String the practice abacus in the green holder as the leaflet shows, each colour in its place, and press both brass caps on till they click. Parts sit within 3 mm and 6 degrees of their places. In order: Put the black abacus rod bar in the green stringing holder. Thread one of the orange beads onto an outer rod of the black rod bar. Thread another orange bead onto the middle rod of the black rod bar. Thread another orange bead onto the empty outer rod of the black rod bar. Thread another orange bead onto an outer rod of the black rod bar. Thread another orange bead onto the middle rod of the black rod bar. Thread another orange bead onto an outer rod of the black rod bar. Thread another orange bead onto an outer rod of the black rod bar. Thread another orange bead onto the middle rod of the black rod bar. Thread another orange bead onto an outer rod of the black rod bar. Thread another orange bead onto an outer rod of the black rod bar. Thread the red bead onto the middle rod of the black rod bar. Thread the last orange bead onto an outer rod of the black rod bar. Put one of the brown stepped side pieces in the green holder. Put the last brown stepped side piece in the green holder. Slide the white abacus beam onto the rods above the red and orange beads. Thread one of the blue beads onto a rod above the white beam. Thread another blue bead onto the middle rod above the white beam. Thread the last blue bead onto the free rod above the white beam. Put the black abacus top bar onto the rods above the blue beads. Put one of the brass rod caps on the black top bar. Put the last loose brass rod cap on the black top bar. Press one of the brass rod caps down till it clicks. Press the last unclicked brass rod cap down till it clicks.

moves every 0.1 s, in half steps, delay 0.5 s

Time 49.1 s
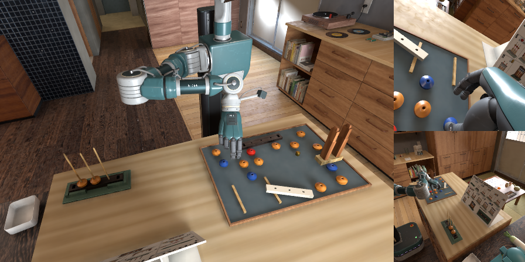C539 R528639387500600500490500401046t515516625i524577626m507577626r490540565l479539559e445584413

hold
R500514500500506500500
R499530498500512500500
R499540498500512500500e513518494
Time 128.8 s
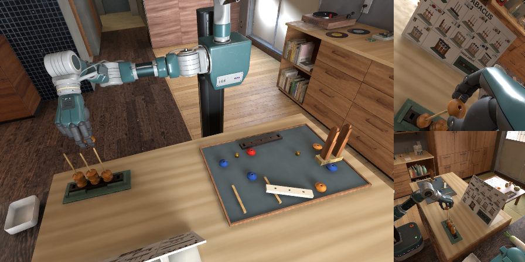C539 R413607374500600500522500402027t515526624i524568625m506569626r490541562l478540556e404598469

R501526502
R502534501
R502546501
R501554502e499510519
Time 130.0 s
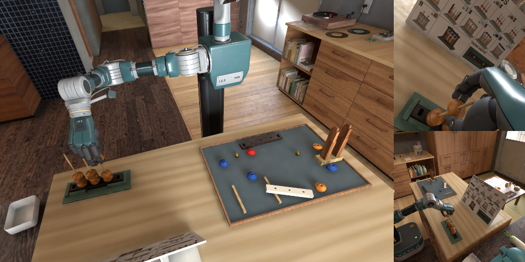C539 R414627374500600500522500403028t515525625i524567625m506569626r491540564l478539558e403600476

R502494501t499500500m500499500
R502480501t500499500i500501500m500501500
R501460502t500498500i500502500m500502500
R501434504t500497500i500503500m500503500
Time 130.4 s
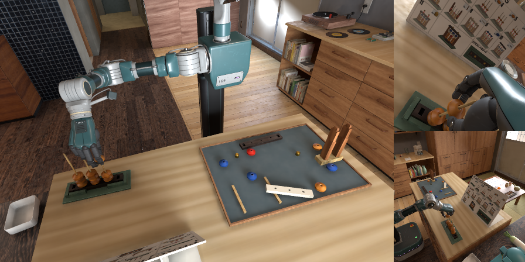C539 R414628374500600500522500403028t515525625i524567625m506569626r491540564l478539558e403600476

R508420506t500496500i500504500m500504500
R541432512501496502500t501493500i500508500m500507500r500500501l500500501
R576458519499490502500m500506499
R601484526499486502500
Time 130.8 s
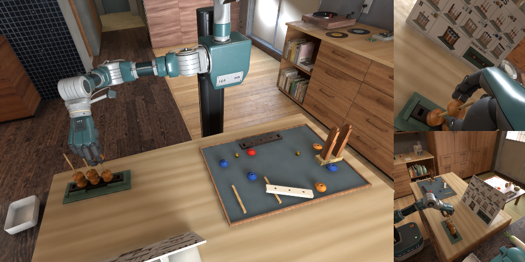C539 R414625374500600500522500403029t514524625i524568625m506570626r491540564l478539558e403600476

R610500530499484502500
R614508531501484504500l501500501e503502495
R616512530501484502500e502502491
R616512528499484502500m500499500e503500487
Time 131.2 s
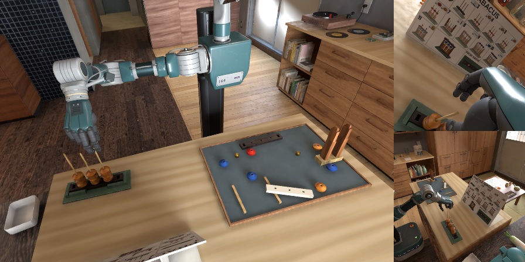C539 R419612375499600500524500403041t515519625i524574626m506575626r491540565l478539558e404598472

R616514528499484502500e504496478
R616514528499484502500
R616514528501484502500
R614514529499484502500
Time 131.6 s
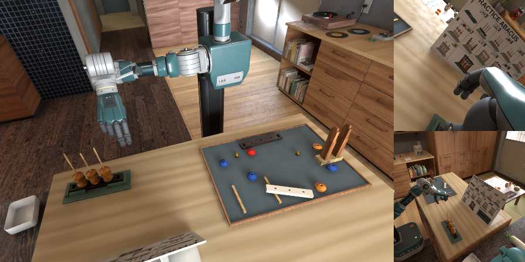C539 R441612381497600499534500406046t515516625i524577625m507578625r491540565l479539559e404598472

R613516527499484502500
R614516529498484501500
R615516526499484502500
R616516528499484502500
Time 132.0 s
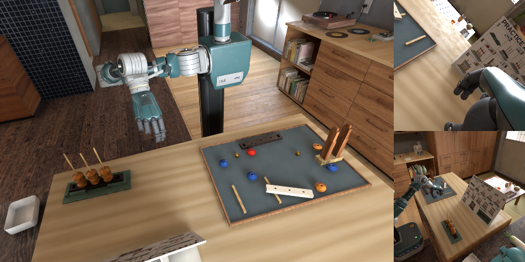C539 R464615387495600497545500411046t515516625i524577625m506577625r491540565l479539560e405598467

R616518528499484502500e542480420
R613518527498484501500
R613516527499484502500
R613520527499484502500
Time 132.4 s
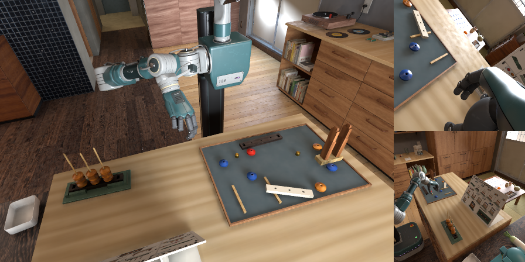C539 R487618392493600496554500416046t515516625i524577625m506577625r491540565l479539560e408595455

R613520527497484503500
R613520527496484501500e590486421
R615518525498486501500e600484427
R615520525498486501500
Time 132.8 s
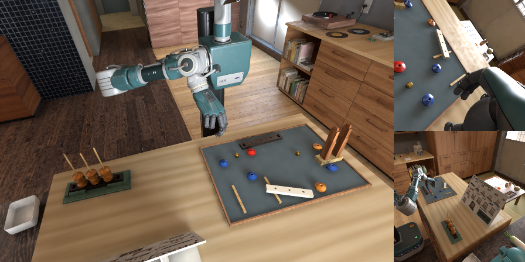C539 R511622397492599493564500423046t515516625i524577625m506577625r491540566l479539560e418591437

R613522525496484501500
R612520523496484501500
R612520523496484501500
R614522521498484501500e612500471
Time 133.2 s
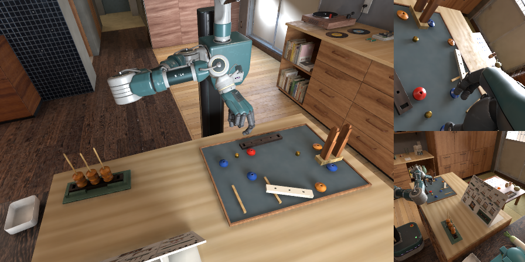C539 R534626402491599491572500431046t515516625i524577625m506577625r491540566l479539560e436588419

R614524521498484501500
R612522517496484501500
R612524517496484501500
R613524512496486501500
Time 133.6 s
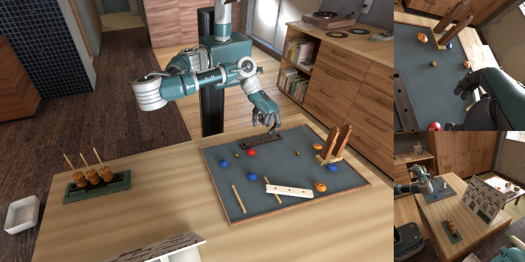C539 R557630406491599488579500439046t515516625i524577625m506577625r491540566l479539560e459587406

R613526510496486501500e599514506
R607528504496484499500e588514511
R596528494496486499500
R570526485498490499500
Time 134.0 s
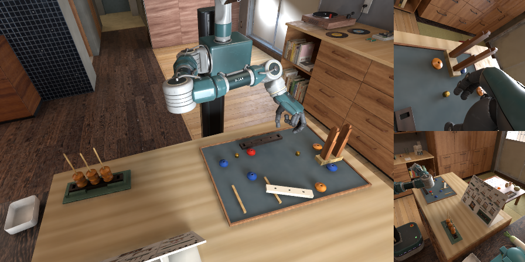C539 R581635410491598485586500448046t515516625i524577625m506577625r491540566l479539560e483587401

R544520480498492499500
R519510485
hold
hold
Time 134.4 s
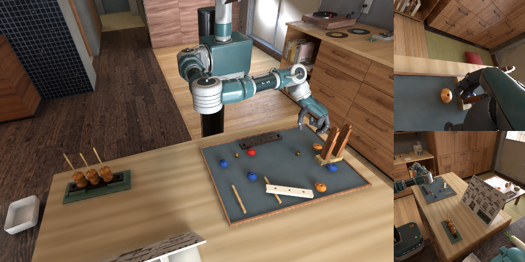C539 R604641411491598482591500458046t515516625i524577625m506577625r491540566l479539560e505590402

hold
hold
R500500500
R498508499
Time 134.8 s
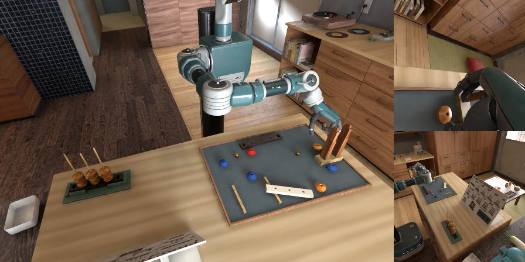C539 R612645408492598481592500462046t515516625i524577625m506577625r491540566l479539560e513593404

R496522495
R495536491501500502500
R495542489
R495540491
R496536495
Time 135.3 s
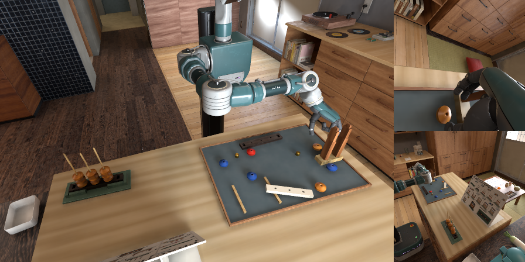C539 R612645408493598481592500462046t515516625i524577625m506577625r491540566l479539560e512594404

R497526497e496510499
hold
hold
hold
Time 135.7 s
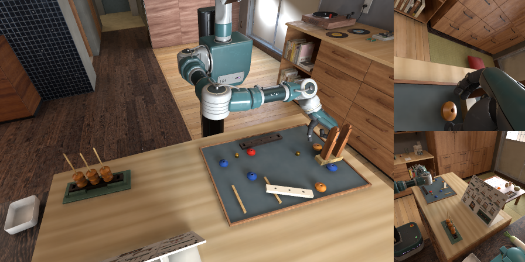C539 R611652406492598481592501462046t515516625i524577625m506577625r491540566l479539560e512597404

Rt500505500i500495500m500495500
hold
Rt500506500i500495500m500495500
Rt500505500i500495500m500495500
